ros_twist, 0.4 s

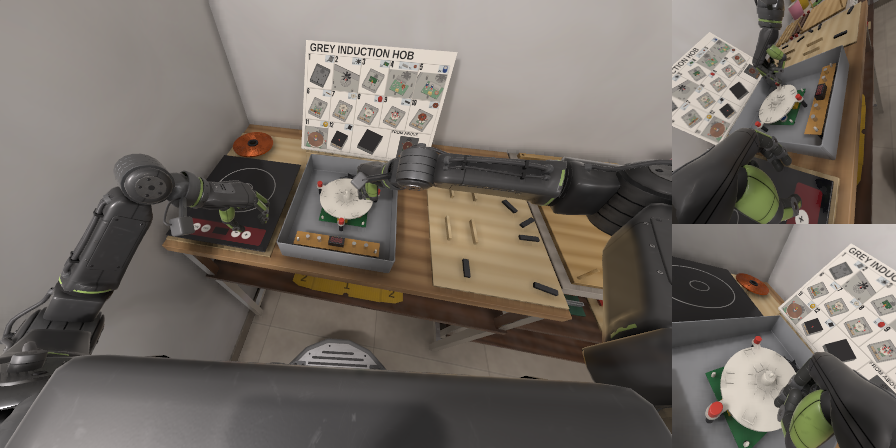R 510 -47 95, 4 13 -99, 92 38 8, 0, tips 21 44 80, 17 49 125, 6 44 74, -10 41 66, -22 39 59. L 399 223 108, 3 -1 -100, -59 81 -3, 37, tips 15 -21 124, 23 -73 125, 7 -72 125, -10 -40 66, -22 -39 60. Base. Head 3 55. Camera 95 4 550, 57 3 -82, 5 -100 0

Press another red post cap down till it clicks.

right_twist: {linear: {x: 0.119, y: -0.119, z: -0.016}, angular: {x: -0.02, y: 0.01, z: 0.00}}
right_gripper: {position: 0.000}
right_thumb: {thumb_x: 0.000, thumb_y: 0.000, thumb_z: 0.000}
right_index: {index_x: 0.000, index_y: 0.000, index_z: 0.000}
right_middle: {middle_x: 0.000, middle_y: 0.000, middle_z: 0.000}
right_ring: {ring_x: 0.000, ring_y: 0.000, ring_z: 0.000}
right_little: {little_x: 0.000, little_y: 0.000, little_z: 0.000}
left_twist: {linear: {x: 0.000, y: -0.001, z: 0.000}, angular: {x: 0.00, y: 0.00, z: 0.00}}
left_gripper: {position: 0.037}
left_thumb: {thumb_x: 0.000, thumb_y: 0.000, thumb_z: 0.000}
left_index: {index_x: 0.000, index_y: 0.000, index_z: 0.000}
left_middle: {middle_x: 0.000, middle_y: 0.000, middle_z: 0.000}
left_ring: {ring_x: 0.000, ring_y: 0.000, ring_z: 0.000}
left_little: {little_x: 0.000, little_y: 0.000, little_z: 0.000}
cmd_vel: {linear: {x: 0.000, y: 0.000}, angular: {z: 0.000}}
head: {pan: 0.00, tilt: 0.00}
